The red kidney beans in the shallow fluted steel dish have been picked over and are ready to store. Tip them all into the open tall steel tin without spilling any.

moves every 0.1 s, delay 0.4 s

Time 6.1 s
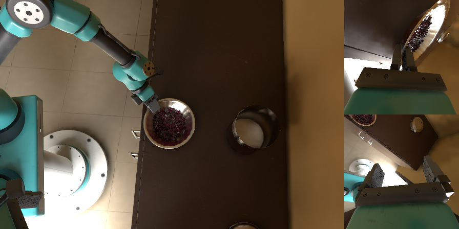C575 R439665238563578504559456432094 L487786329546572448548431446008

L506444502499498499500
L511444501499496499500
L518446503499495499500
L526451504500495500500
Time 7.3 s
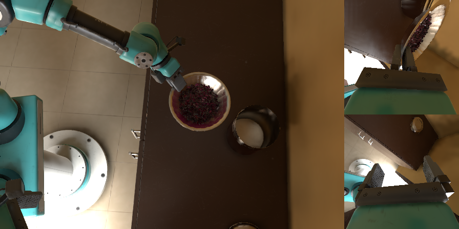C575 R439665238563578503559456432094 L514736333553572455555431454008

L550496510513496497500
L543496508513498497500
L536496506512499498500
L526498504510499498500
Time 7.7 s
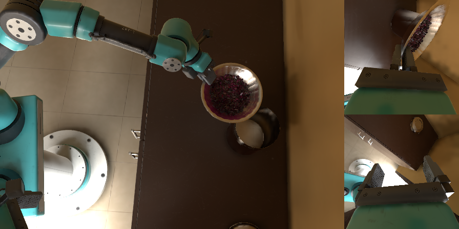C575 R439665238563578503559456432094 L538733338557575467559435452008

L518498502508500498500
L509499501504501499500
L504500500
L501500500500500499500
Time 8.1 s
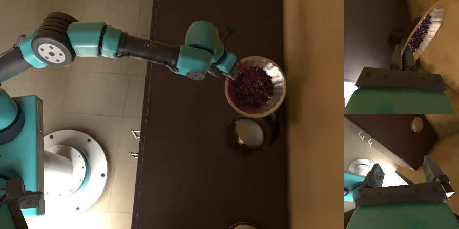C575 R439665238563578503559456432094 L555731342559579483559443443008

hold
hold
hold
L501498499502500499500
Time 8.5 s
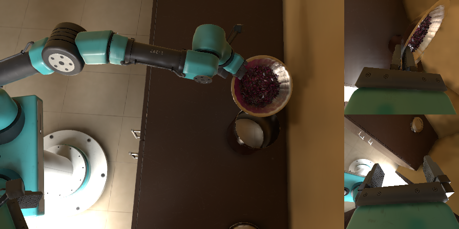C575 R439665238563578504559456432094 L559731342560579488558446439008

L501496498505500499500
L500493496508500499500
L499490496511500499500
L499489494514500499500
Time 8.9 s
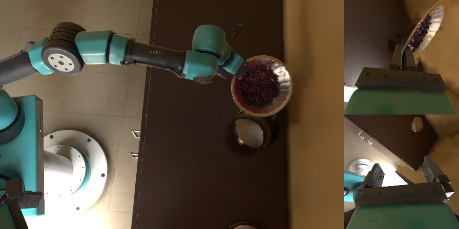C575 R439665238563578504559456432094 L559731342560579488558446439008

L500488492515500498500
L500489491515500498500
L500489492515500498500
L500491491514500499500
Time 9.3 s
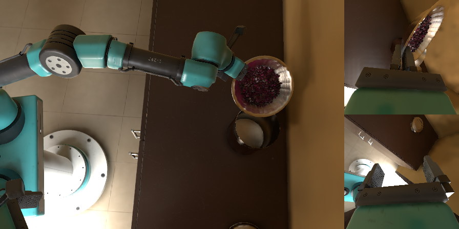C575 R439665238563578504559456432094 L558728340561579502558457431008

L500493491512500499500
L500494491511500499500
L499494492509500499500
L500496493508500499500
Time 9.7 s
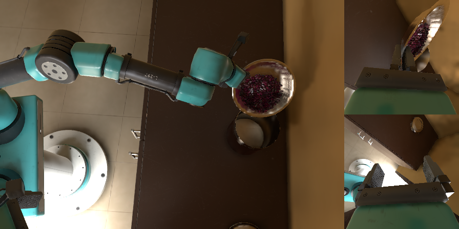C575 R439665238563578504559456432094 L558724337562576517557471423008

L500496493508500499500
L500498493507500499500
L500496493507500499500
L500497493507500499500
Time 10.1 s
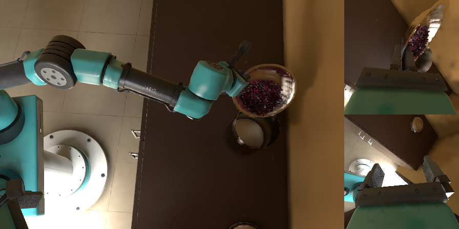C575 R439665238563578504559456432094 L558721333563572529557483420008

L499497493507500499500
L499498494507500499500
L500497493507500499500
L500498493507500499500
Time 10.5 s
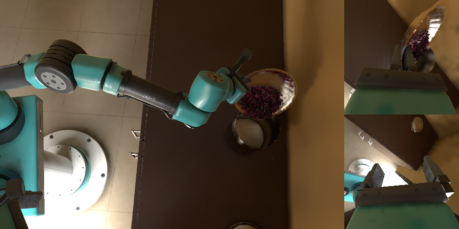C575 R439665238563578504559456432094 L558720330563568537557492418008

L500498492507500499500
L500498492507500499500
L500498492507500499500
L500498493508500499500
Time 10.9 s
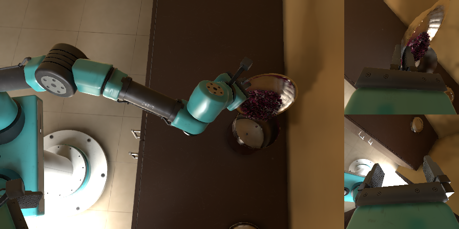C575 R439665238563578504559456432094 L558719327564562545557501418008

L499498493508500499500
L499498492507500499500
L500498491507500499500
L500498491507500499500
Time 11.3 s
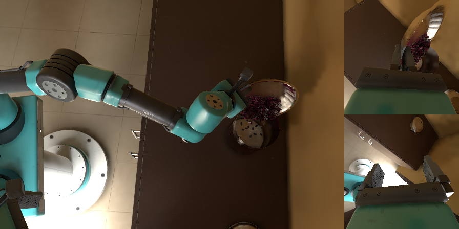C575 R439665238563578504559456432094 L558719324564557551557509418008

L500497492507500499500
L499497492507500499500
L500498492508500499500
L500499492508500499500
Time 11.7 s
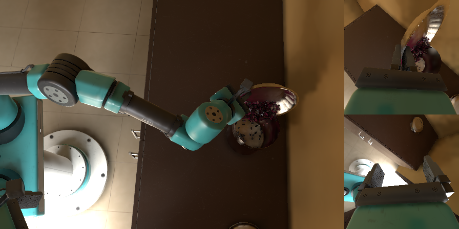C575 R439665238563578504559456432094 L557718321565551557557517420008

L500499492507500500500
L499498491507500499500
L499498491507500499500
L500499491507500499500
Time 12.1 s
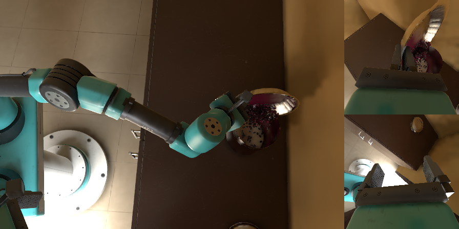C575 R439665238563578504559456432094 L557717317565543562557526422008

L500499491508500499500
L500499490509500499500
L499499489510500499500
L499500487511500499500
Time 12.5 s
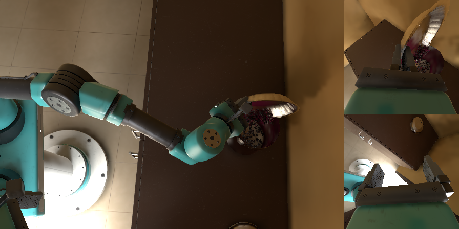C575 R439665238563578504559456432094 L557717313565535567557535426008

L499500486512500499500
L499501484513499499500
L499503482515499499500
L499503481516500499500
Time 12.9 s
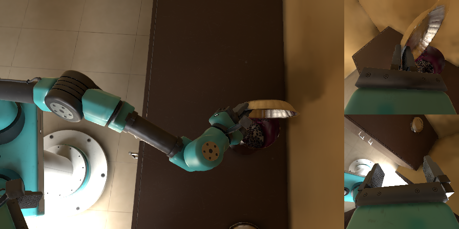C575 R439665238563578504559456432094 L557716309566526571558543430008

L499504482516500499500
L500505484515500499500
L500505485513500499500
L499504490510500499500
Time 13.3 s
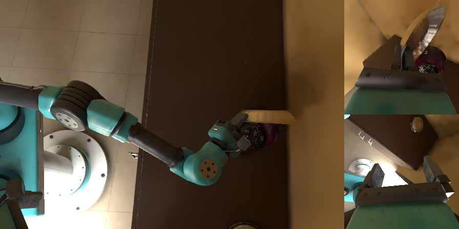C575 R439665238563578504559456432094 L556717302566510575559556441008

L499502493507500499500
hold
hold
hold
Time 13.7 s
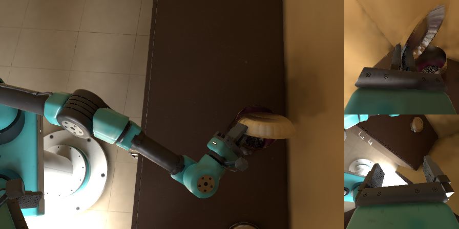C575 R439665238563578504559456432094 L556719295566494575559566454008

hold
L500497501498500500500
L500493502495500500500
L500488503491500500500
L499485504488500501500
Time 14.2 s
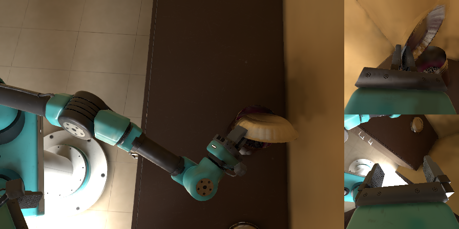C575 R439665238563578504559456432094 L556720294566490575559568456008

L497482506485500502500
L497480508482500502500
L495481508481499503500
L494483508481499504500
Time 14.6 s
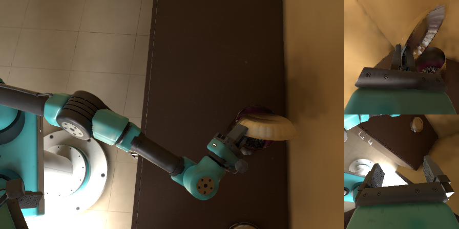C575 R439665238563578504559456432094 L556717295566496575559564452008

L493486509482500504500
L492489510482500504500
L490490509482500504500
L489493509481500504500
